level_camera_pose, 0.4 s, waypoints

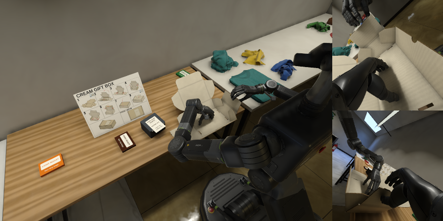R 408 800 849, -71 69 -10, -69 -72 -10, 37, tips 15 20 125, 21 72 126, 4 73 125, -13 72 121, -28 75 110. L 226 927 792, 1 100 2, -86 1 -51, 84, tips 16 4 124, 21 -94 126, 4 -95 125, -12 -96 122, -27 -95 107. Base. Camera 943, -3 72 69, 100 4 0
R602700462429569490431428490037t500500500i500500500m500500500r500500500l500500500 L556732448501600502414501449084t500500500i500500500m500500500r500500500l500500500 B500500500

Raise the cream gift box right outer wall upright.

R588698457447583483421445474033t501503499l500501500 L556735447501600501414501450080t499496501i500499500m501500501l499498499
